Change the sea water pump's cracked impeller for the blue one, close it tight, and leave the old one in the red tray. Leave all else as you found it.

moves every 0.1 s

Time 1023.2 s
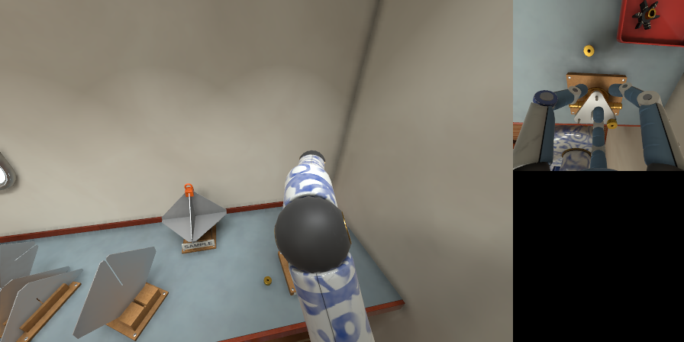C533 R537632371501600500599499484038t500473647i523513646m476514646e518553294

R484512526500447501500
R486519522500446501500
R490526516500446500500
R494530510500447500500
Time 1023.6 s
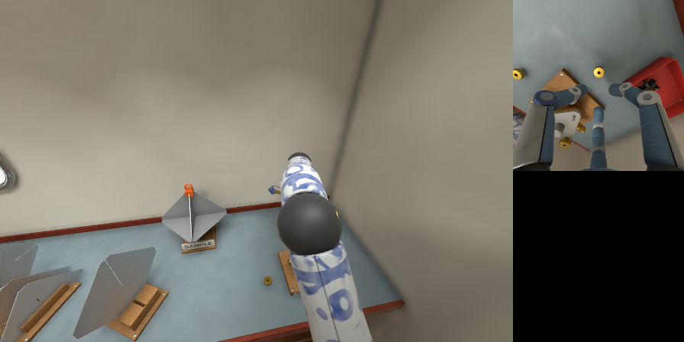C533 R531641381500600500579500561038t500473647i523513646m476514646e519559302

R497531504499449500500
R499529501499453500500
R499524500500461501500
R500518499500471501500e503503504
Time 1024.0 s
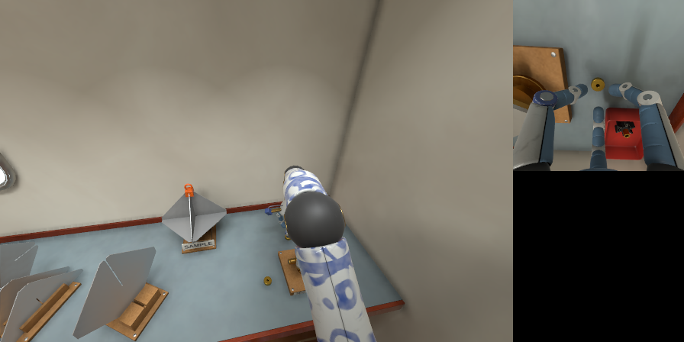C533 R530653382500600500521500598038t500473647i523513646m476514646e523561307

R501509499500484500500
hold
hold
R500500500
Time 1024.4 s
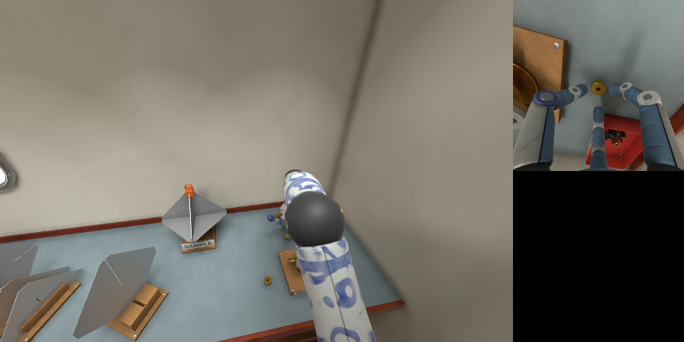C533 R530656382500600500507500600038t500473647i523513646m476514646e523562307

hold
R499503499t500505500i496498500m504498500
R498509499
R498512499t500505500i496498500m504498500
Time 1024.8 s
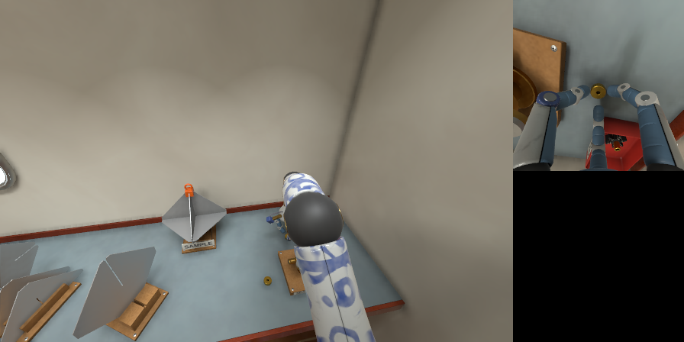C533 R530658382500600500507500600031t500477647i520511646m479512646e523562308

R499511499t500505500i496498500m504498500
R500508499t500505500i496498500m504498500
R500505500t500505500i496498500m504498500
R500503500t500499500i496498500m499500500
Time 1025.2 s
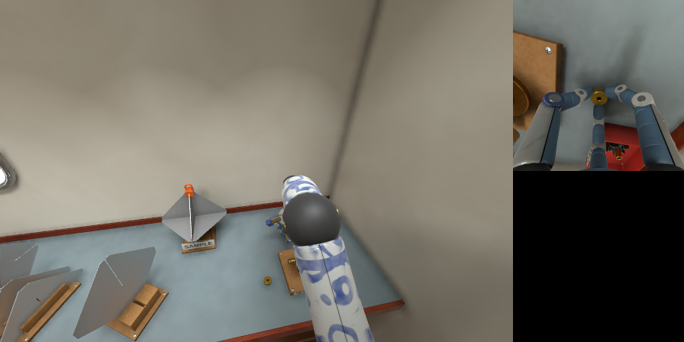C533 R530661382500600500508500600023t500482647i517510647m482511647e522563309

Rt500503498i496497498m504497498
Rt500510495i488493493m513492493
Rt500512494i487492492m515491492
Rt500511495i488493493m514493493
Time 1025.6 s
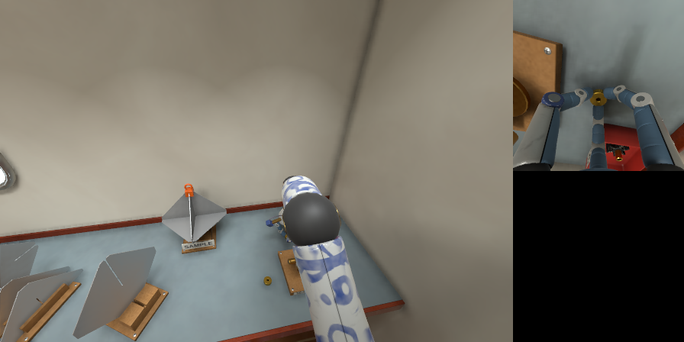C533 R530662382500600500508500600020t500482646i515509646m483509646e522563309

Rm514493493
R500498500t500511495i488492493
R500494500i487492493m515492492
R500490500
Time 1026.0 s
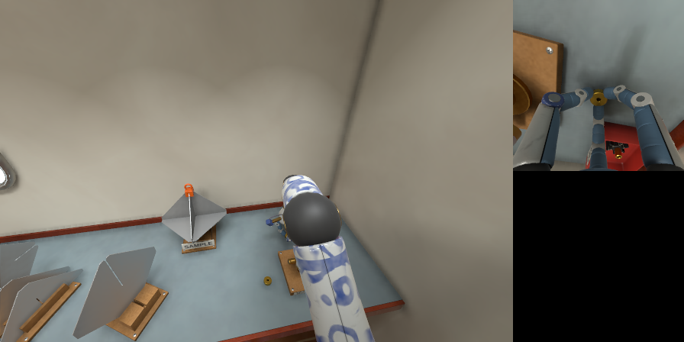C533 R530660381500600500508500600020t500483646i515509646m483510646e522563308

R500486500t500512495i486492492m516491492
R500484501
R500483500i485491492
R501487500t500513494m516491491
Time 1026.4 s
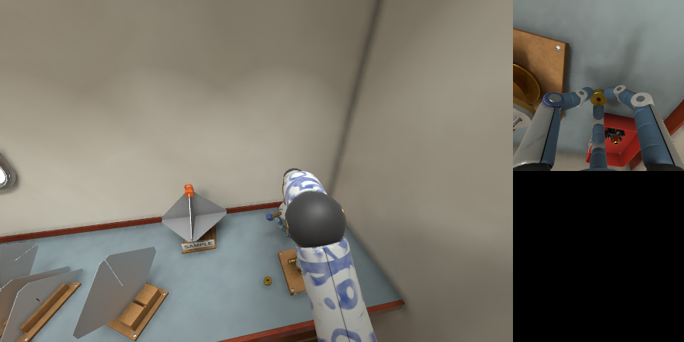C533 R530653382500600500507500600020t500483646i515509646m484510646e523561306

Ri485491491m517490491
Ri484491491
Rm518490490
Rt500514493i483490490
R500494500500489500500
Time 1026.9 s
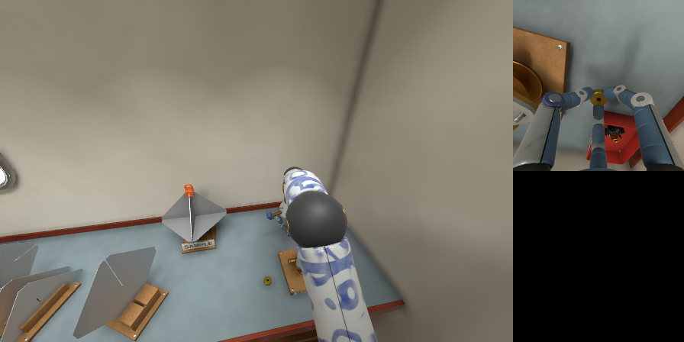C533 R530653382500600500508500600020t500483646i515509646m484510646e523561306

R499484500500470500500m519489489
R499476500499456500500t500515493i482489489
R501473499499451500500
R502473497499449500500
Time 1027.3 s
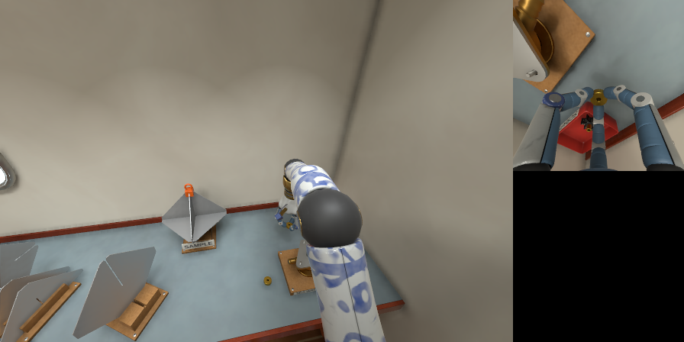C533 R530644381500600500451500587020t500483646i515509646m484510646e528557303

R503474493499448500500
R505476489499448500500e511488487
R508480484499448500500e510487483
R510486480499448500500
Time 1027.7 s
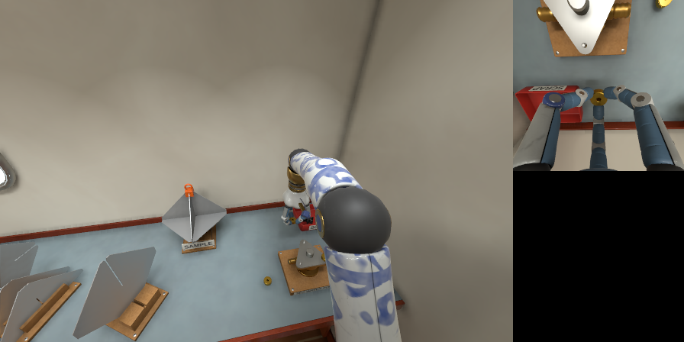C533 R532634378500600500407500536020t500483646i515509646m484510646e533552297

R512491478499448500500
R508494485499448500500
R500497499499447500500
R497500505499447500500
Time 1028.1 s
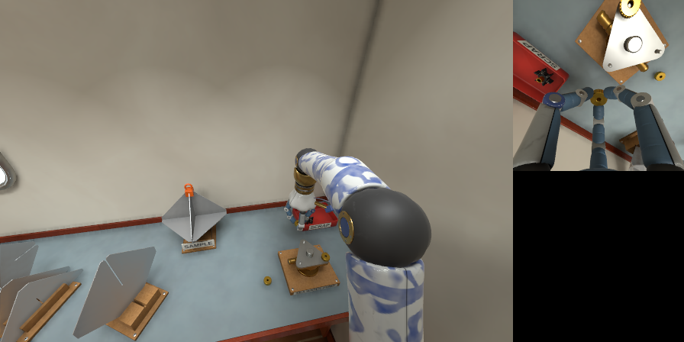C533 R535630371500600500414500449020t500483646i515509646m484510646e538548292

R501501499499448500500
R506500489499448500500
R510500481500448500500
R510502480500456500500e515491483
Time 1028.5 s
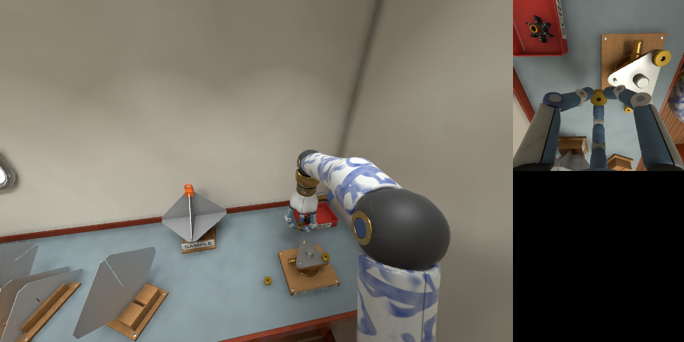C533 R537631367500600500475500403020t500483646i515509646m484510646e543546289

R507503486499469500500e529497491
R504504492499479500500e540504498
R503503493500482501500e545508499
R502502493500482501500e546511501
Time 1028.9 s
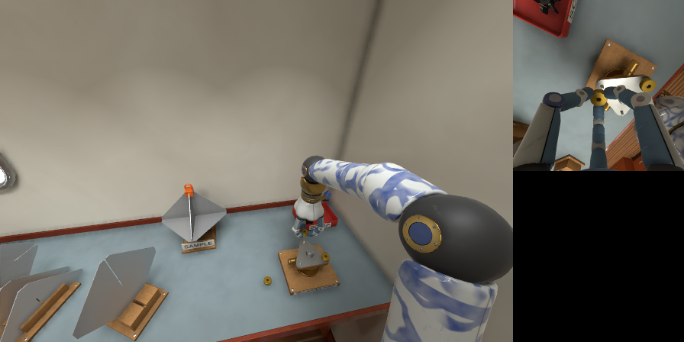C533 R540633363501600500511500401020t500483646i515509646m484510646e558547287

R502503495500483501500e543514503
R501508497500487501500e534515505
R499511499500490501500e523514507
R498508500e512508505
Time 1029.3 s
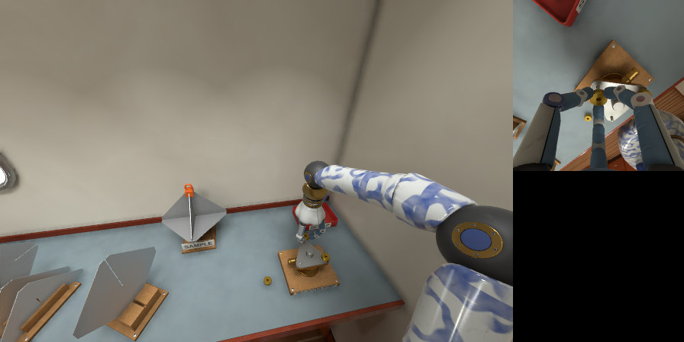C533 R541636361500600500534500406020t500483646i515509646m484510646e573553289

Re504503502
R500499500500500500500
R500499500
hold
R500501499
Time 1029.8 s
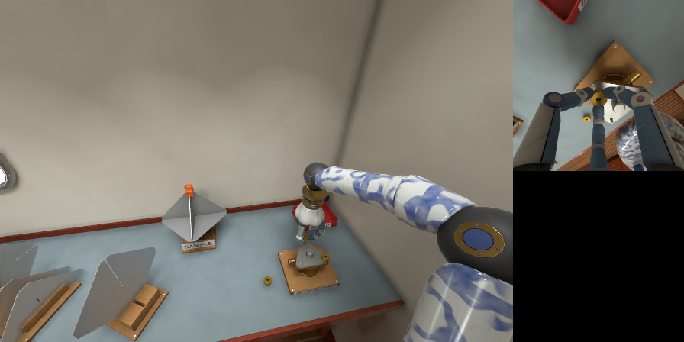C533 R541637361500600500535500406020t500483646i515509646m484510646e574554290

Re505503501
R500502500
R500504500e508506504
R499505500e509507504
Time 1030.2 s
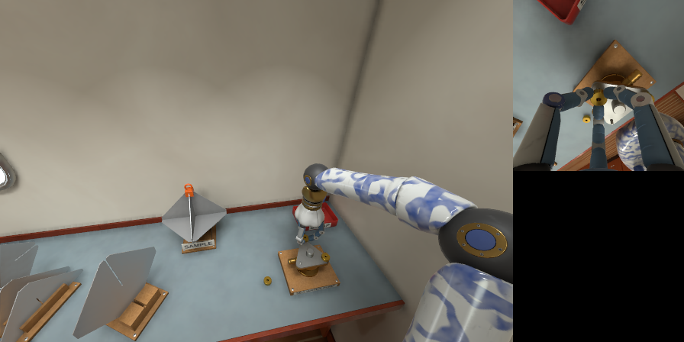C533 R541638361500600500535500406020t500483646i515509646m484510646e576556290

R500505500e507506503
R500505500e507506503
R500505500e506506503
Re504504502
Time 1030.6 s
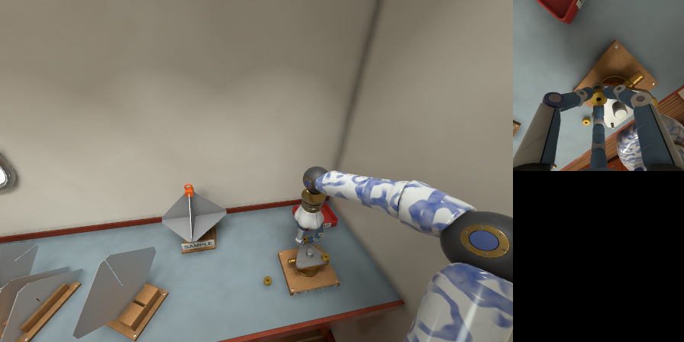C533 R541640361500600500535500406020t500483646i515508646m484510646e579558292

R499501499
hold
hold
R500501500500522500500
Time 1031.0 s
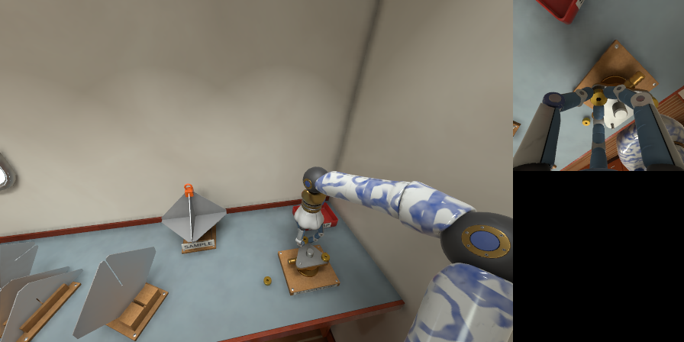C533 R541640361500600500535500406020t500483646i516508646m484509645e579559292

R500501500500545500500i481491489
R500501499500554500500
R500501499500555500500
R500501499500555500500
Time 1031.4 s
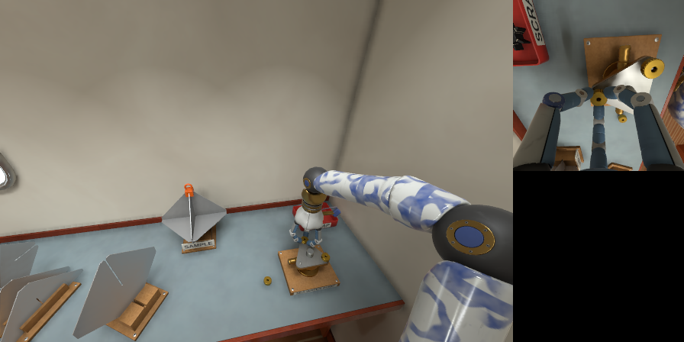C533 R541640361500600500453500412020t500483646i515508646m484510645e572553290

R500501500500555500500
R500501500500555500500
R500501500500555500500
R500501500500555500500
